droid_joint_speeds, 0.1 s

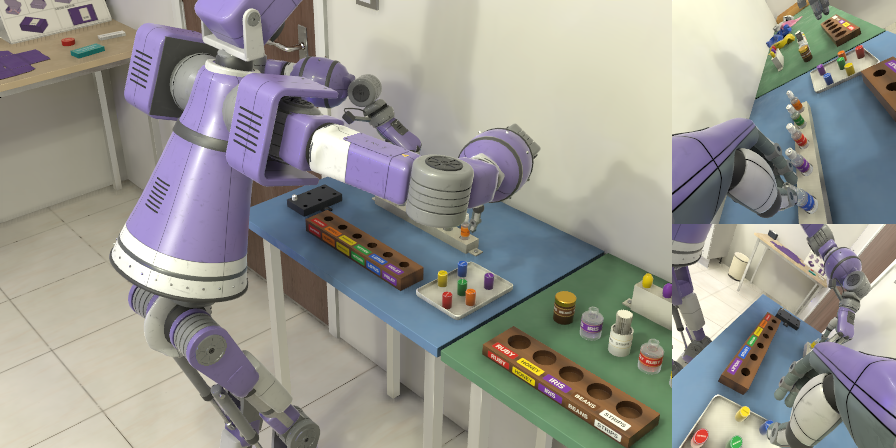R joints 91 86 -81 108 121 -66 -72, 365 -314 993, 0 0 -100, 10 100 0, 26, tips 15 26 124, 23 67 125, 6 67 125, -10 40 66. L joints 88 35 -83 92 82 -49 -17, 501 17 917, 0 0 -100, -34 94 0, 3, tips 15 -37 124, 24 -55 125, 6 -56 125, -10 -43 56. Torso joints 478. Base. Camera -742 -1316 1868, 53 68 -51, 78 -63 -3

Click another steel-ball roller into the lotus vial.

[0.00, 0.00, 0.00, 0.00, 0.00, 0.00, 0.00, 0.73, 0.000, 0.000, 0.000, 0.000, 0.000, 0.000, 0.000, 0.000, 0.000, 0.000, 0.000, 0.000, -0.05, -0.01, -0.01, -0.04, -0.02, 0.04, -0.04, 1.00, 0.000, 0.000, 0.000, 0.000, 0.000, 0.000, 0.000, 0.000, 0.000, 0.000, 0.000, 0.000, 0.000, 0.000, 0.000, 0.00]
